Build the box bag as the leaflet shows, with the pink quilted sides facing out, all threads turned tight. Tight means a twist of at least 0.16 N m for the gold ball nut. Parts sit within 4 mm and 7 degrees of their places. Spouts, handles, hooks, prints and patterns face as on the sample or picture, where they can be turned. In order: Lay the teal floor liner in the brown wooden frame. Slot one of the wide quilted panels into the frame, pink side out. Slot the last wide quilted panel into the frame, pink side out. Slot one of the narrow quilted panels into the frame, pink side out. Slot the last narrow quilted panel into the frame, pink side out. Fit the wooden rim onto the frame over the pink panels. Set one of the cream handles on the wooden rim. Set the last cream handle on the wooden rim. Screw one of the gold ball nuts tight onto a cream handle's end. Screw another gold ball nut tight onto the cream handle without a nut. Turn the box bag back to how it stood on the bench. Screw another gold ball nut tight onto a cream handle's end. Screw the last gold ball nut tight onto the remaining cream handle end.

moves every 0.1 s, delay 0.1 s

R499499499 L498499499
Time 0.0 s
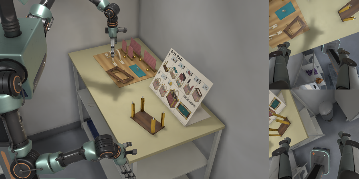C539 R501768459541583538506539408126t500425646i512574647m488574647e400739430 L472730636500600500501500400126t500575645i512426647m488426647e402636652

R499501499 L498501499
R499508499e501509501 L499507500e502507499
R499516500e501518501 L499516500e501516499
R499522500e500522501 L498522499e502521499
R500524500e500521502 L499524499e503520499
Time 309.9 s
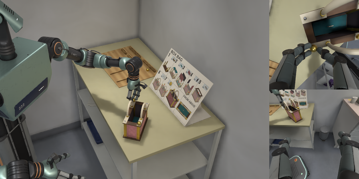C539 R442760442573550546553500415126t500425646i512574647m488574647e321743407 L503778577500600500446500416013t500516646i512485647m488487647e436738617

Lt500498499i500503499m500502499
Lt500487494i500512495m500510495
Lt500476488i500520491m500519491
Lt500477488
hold
Lm500516493
L499500501
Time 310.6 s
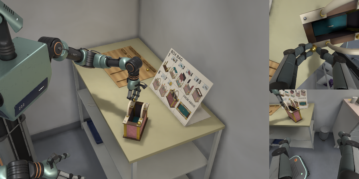C539 R442760442573550546553500415126t500425646i512574647m488574647e321743407 L503778577500600500446500416008t500513645i512487647m488490646e436738617

L499502501
L499504501
L499507501t500476487i500520491m500518491
L499510501500504500500t500473485i500523489m500521490
L499510501500522501500t500471482i500525487m500523488
L499510502500541501500i500525488
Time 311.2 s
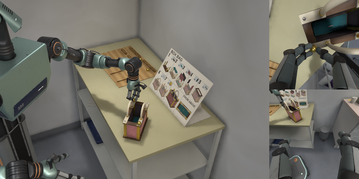C539 R441760442573550546553500415126t500425646i512574647m488574647e321743408 L503779577501600500436501423007t500513644i512487646m488490646e436739616

L499510502499551501500t500471483
L499509502499553501500
L499509502500554501500
L499509502500555501500
L499509502500554501500
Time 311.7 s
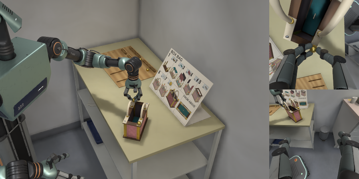C539 R441760442573550546553500415126t500425646i512574647m488574647e321743408 L503779578501600500400501509007t500513644i512488646m488490646e436738617

L500509502500553501500
L500509501500553502500
L499509501500554502500
L499509501500554501500
L499509501500550501500
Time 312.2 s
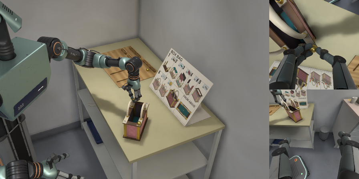C539 R441760442573550546553500415126t500425646i512574647m488574647e321743408 L503779578501600500444501583007t500513644i512488646m488490646e436738617

L499509501500531501500
L499509501500512501500
hold
hold
L498503501t500478489i500519492m500518492
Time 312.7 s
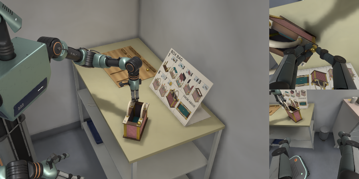C539 R441760442573550546553500415126t500425646i512574647m488574647e321743408 L503779578501600500478500598007t500513644i512488646m488490646e436738617

L498499501t500492497i500507498m500506498
L499498501t500501500i500499500m500499500
L498498501500497501500t500502500i500498500m500498500
L498498501500479500500t500503499i500497499m500497499
L498498501500459500500t500504499i500497499m500497499
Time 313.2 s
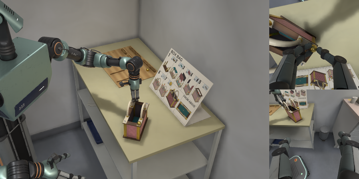C539 R442760442573550546553500415126t500425646i512574647m488574647e321743407 L503778578499600499467500594013t500515644i512485646m488486647e436737617

L498497500500448500500t500505501i500494500m500493500
L498497499501447500500t500504501i500494500m500492500
L499498499501447500500t500503501m500495500
L499499499500447500500i500499500m500498500
L499499499500447500500
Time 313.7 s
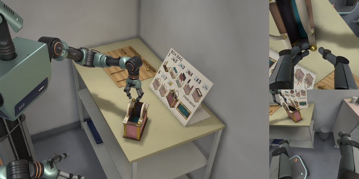C539 R442760442573550546553500415126t500425646i512574647m488574647e321743407 L503777578500600500403500525025t500521645i512479646m488479646e436737617

L498500500500448500500
L499500500500447500500
L499501499500446500500
L500501499500446500500
L500501499500450500500t500501500
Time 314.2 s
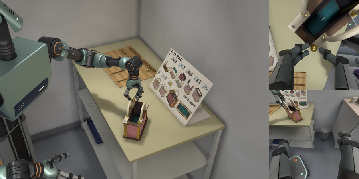C539 R442760442573550546553500415126t500425646i512574647m488574647e321743407 L503778577500600500425499434025t500521645i512479646m488479646e436738617

L499500500500468500500
hold
hold
Lt500497500i500503500m500503500
Lt500496500i500504500m500504500
Lt500496500m500504500
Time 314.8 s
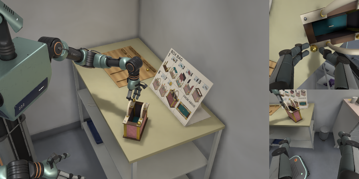C539 R442760442573550546553500415126t500425646i512574647m488574647e321743407 L503778577500600499446499416025t500521645i512480646m488479646e436738617

Lt500496500i500504500m500504500
Lt500496500i500504500m500504500
Lt500496500i500504500m500504500
Lt500501500i500504500m500504500
Li500504500m500504500
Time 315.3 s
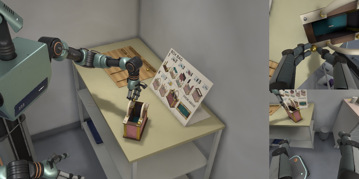C539 R442760442573550546553500415126t500425646i512574647m488574647e321743407 L503778577500600499446499416014t500516645i512486646m488485646e436738617

Li500499500m500504500
Lm500505500
Lt500494498i500504498m500504498
Lt500483493i500514495m500512495
Lt500481491i500515494m500513493
Lt500485494i500511496m500511495
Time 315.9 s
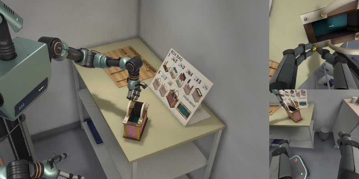C539 R442760442573550546553500415126t500425646i512574647m488574647e321743407 L503778577500600499446499416008t500515644i512489645m488490646e436738617

L499500500t500483493i500513495m500513494
L499502500t500481491i500516494m500515493
L499505500t500479490i500517493m500517492
L499508500t500477487i500519491m500519490
L499510500500503500500t500474485i500521489m500521489
L499510501500521501500t500473484i500522489
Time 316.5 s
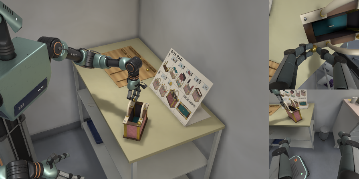C539 R441760442573550546553500415126t500425646i512574647m488574647e321743408 L503778577500600500446500416007t500514644i512489646m488490646e436738616

L499510501500541501500m500522489
L499510502499551501500
L499510502499554501500
L499510502500553501500
L499509502500553501500
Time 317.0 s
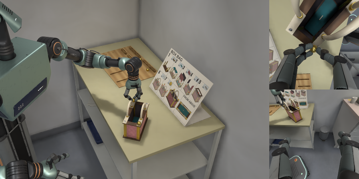C539 R441760442573550546553500415126t500425646i512574647m488574647e321743408 L503779577501600500402501479007t500513643i512489645m488490646e436738617

L500509502500554502500
L500509503500555502500
L500509503500553501500
L500509503500554501500
L500509502500554501500
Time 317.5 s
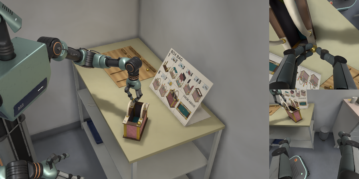C539 R441760442573550546553500415126t500425646i512574647m488574647e321743408 L503779578501600500422501563007t500513643i512489645m488490646e436738617

L500509502500550501500
L500509502500532501500
hold
hold
hold
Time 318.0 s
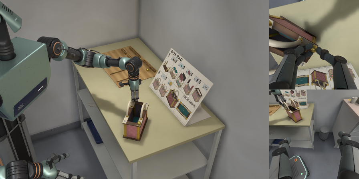C539 R441760442573550546553500415126t500425646i512574647m488574647e321743408 L503779578501600499479501598007t500513643i512489645m488490646e436738617

L499504502t500486494i500512495m500511495
L499499502t500501500i500501500m500501500
L499498502t500502500i500499500m500499500
L499499502500497500500t500503500i500498500m500498500
L498498501500479500500t500503500i500497500m500497500
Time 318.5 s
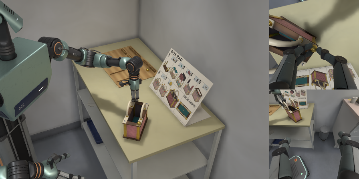C539 R442760442573550546553501415126t500425646i512574647m488574647e321743407 L503778578500600499478501598010t500515644i512487646m488488646e436737617

L498498501501458500500t500503500i500496500m500497500
L499498500501449500500t500501500m500498499
L499498499500447500500t500499500i500497500m500499499
L499498499500447500500t500499500i500497500m500497500
L498498500500448500500t500502501i500497500m500496500
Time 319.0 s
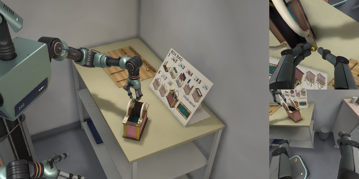C539 R442760442573550546553500415126t500425646i512574647m488574647e321743407 L503778578500600500420500560017t500518644i512483646m488485646e436737617

L498499499500447500500m500496501
L498500499500446500500t500504502i500498501
L499500499500447500500t500503501
L500501500500446500500m500499500
L500501500500447500500
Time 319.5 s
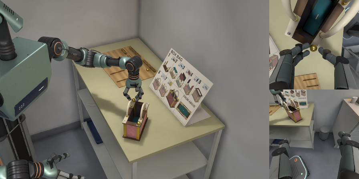C539 R442760442573550546553500415126t500425646i512574647m488574647e321743407 L503778578500600500405500468024t500521645i512480647m488480647e436737617

L499501499500450500500
L499500499500470500500
L499499500500488500500
hold
Lt500496500i500505500m500504500
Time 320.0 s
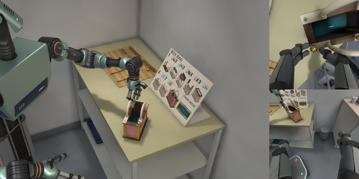C539 R442760442573550546553500415126t500425646i512574647m488574647e321743407 L503778577500600499446499416025t500522645i512479647m488480646e436738616

Lt500495500
Li500506500m500505500
Lt500495500i500506500m500505500
Lt500495500i500506500m500505500
Lt500498500i500506500m500505500
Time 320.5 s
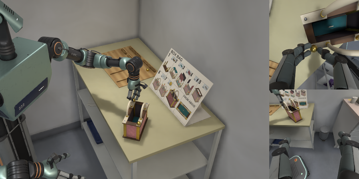C539 R442760442573550546553500415126t500425646i512574647m488574647e321743407 L503778577500600499446499416013t500516645i512486647m488485646e436738616

Lt500501500i500501499m500502500
Lt500488495i500510496m500508497
Lt500476488i500518491m500517492
Lt500468481i500525487m500523488
Lt500470482
Lm500523488
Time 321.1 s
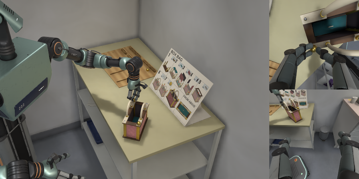C539 R442760442573550546553500415126t500425646i512574647m488574647e321743407 L503778577500600500446499416007t500512644i512489646m488488646e436738616

L499500501t500472483
L499502501
L499505501
L499508501
L499510501500503500500
L499510501500519501500
L499510502499537501500
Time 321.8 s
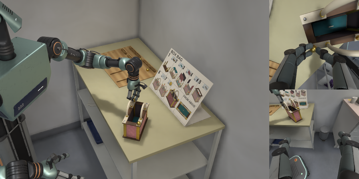C539 R441760442573550546553500415126t500425646i512574647m488574647e321743408 L503778577501600500444501417006t500512644i512489646m488488646e436739616

L499510502499545501500
L499510502500547501500
L500510502500547501500
L500510502499548501500
L500510502499548501500
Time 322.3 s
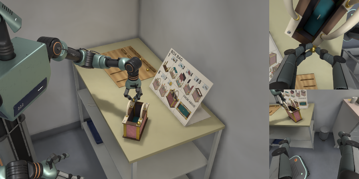C539 R441760442573550546553500415126t500425646i512574647m488574647e321743408 L503778577501600500402501479006t500512644i512489646m488488646e436738616

L500510502500547501500
L500510502500547502500
L500510502500544502500
L500510501500528501500
L500510501500511501500
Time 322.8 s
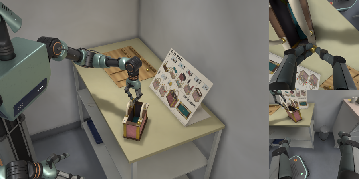C539 R441760442573550546553500415126t500425646i512574647m488574647e321743408 L503779578501600500420500560006t500512644i512489646m488488646e436738617

hold
hold
L500510501499518501500
L500510501499535501500
L501510501500541501500
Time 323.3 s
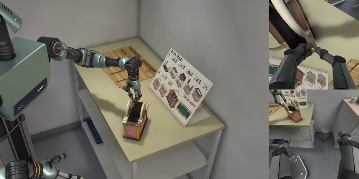C539 R441760442573550546553500415126t500425646i512574647m488574647e321743408 L503779578501600500433501574006t500512644i512489646m488488646e436738617

L501510501500538501500
L500510501500526501500
hold
hold
hold
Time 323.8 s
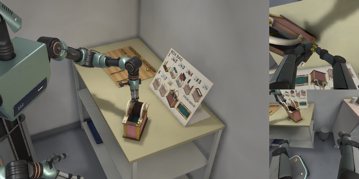C539 R441760442573550546553500415126t500425646i512574647m488574647e321743408 L503779578501600500477500597006t500512643i512488646m488488646e436738617

L500508500t500485493i500513495m500512495
L500506500t500501500i500501500m500501500
Lt500501500i500499500m500498500
L500505501500502501500t500502500i500498500m500497500
L499505501t500502500i500496500m500495500
Lt500506501i500492501m500491501
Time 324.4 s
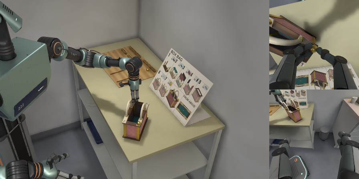C539 R441760442573550546553500415126t500425646i512574647m488574647e321743407 L503779578500600500478500598011t500515644i512486646m488488645e436738617

Lt500509501i500491500m500489501
Lt500510501i500493500m500489502
Lt500504501m500496501
Lt500500501i500495501m500500501
Li500495502m500502500
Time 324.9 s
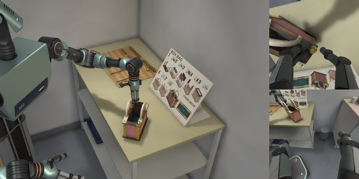C539 R442760442573550546553500415126t500425646i512574647m488574647e321743407 L503780578500600500479500598030t500525645i512479646m488476647e436738617

hold
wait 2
L500497500
L500492500
L499486500i500499501
L498482500i500502500
